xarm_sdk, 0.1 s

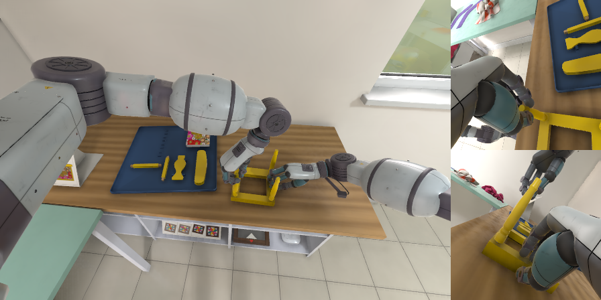R 632 -153 35, 0 57 -82, -1 82 57, 19, tips 21 38 153, 30 77 154, 6 79 155. L 576 5 155, 8 -15 -99, 52 -84 17, 2, tips 22 -49 152, 33 -74 154, 9 -68 153. Base. Head 6 46. Camera 184 8 685, 69 7 -72, 10 -99 0
right.set_servo_cartesian([632.0, -153.0, 34.8, 145.4, 0.4, -179.2])
right.set_gripper_position(136)
right.move_thumb(21.4, 38.5, 153.0)
right.move_index(30.0, 77.2, 154.3)
right.move_middle(5.7, 78.7, 154.8)
left.set_servo_cartesian([575.8, 5.4, 154.9, 170.2, 0.3, 31.8])
left.set_gripper_position(14)
left.move_thumb(21.7, -48.8, 152.2)
left.move_index(33.3, -74.4, 154.1)
left.move_middle(8.7, -67.9, 153.4)
base.move(0.0, 0.0, 0.0)
head.move(6.0, 46.0)

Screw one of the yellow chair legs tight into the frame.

right.set_servo_cartesian([631.2, -153.9, 28.4, 146.2, -0.1, -179.4])
right.set_gripper_position(108)
right.move_thumb(21.1, 38.6, 153.4)
right.move_index(30.0, 77.3, 154.3)
right.move_middle(6.0, 71.1, 152.7)
left.set_servo_cartesian([577.3, 5.1, 155.5, 170.4, -0.4, 24.5])
left.set_gripper_position(0)
left.move_index(33.4, -74.4, 154.1)
base.move(0.0, -0.1, 0.0)
